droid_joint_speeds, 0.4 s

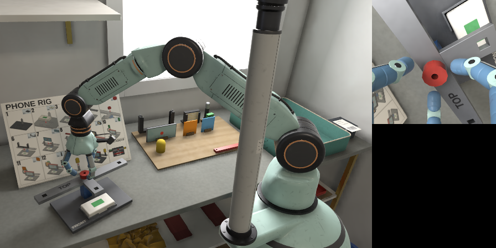R joints -51 50 74 -5 53 -82, 386 480 119, 1 0 -100, -72 69 0, 48, tips 0 -35 147, 27 15 146, -26 15 146. Torso joints 308. Base. Camera -467 620 772, 75 -45 -48, -47 -88 8

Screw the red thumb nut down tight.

[0.00, 0.01, 0.00, 0.00, 0.00, -0.44, 0.78, 0.000, 0.017, -0.007, -0.025, -0.015, -0.009, 0.025, -0.015, -0.010, 0.000, 0.000, 0.000, 0.000]
